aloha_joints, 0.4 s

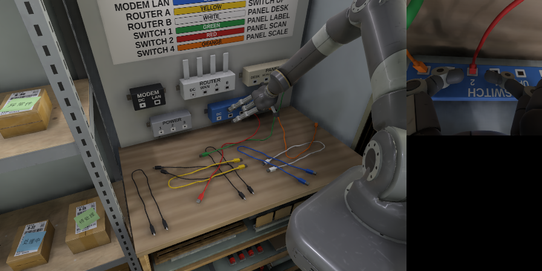R joints 50 58 27 90 -52 6 -72, 736 -327 89, 58 -8 -81, 18 98 3, 34, tips 0 -30 158, 30 125 157, 0 28 160, -30 122 159. Torso joints 884. Base. Camera 2 438 711, 68 -44 -59, -56 -82 -4
[0.865, 1.017, 0.466, 1.571, -0.900, 0.100, -1.263, 0.22, 0.000, -0.030, 0.158, 0.030, 0.125, 0.157, 0.000, 0.028, 0.160, -0.030, 0.122, 0.159, 0.884, 0.000, 0.000, 0.000]

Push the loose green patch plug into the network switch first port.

[1.019, 0.911, 0.623, 1.754, -0.940, 0.176, -1.374, 0.23, 0.000, -0.030, 0.158, 0.030, 0.125, 0.157, 0.000, 0.028, 0.160, -0.030, 0.124, 0.157, 0.883, 0.000, 0.000, 0.000]
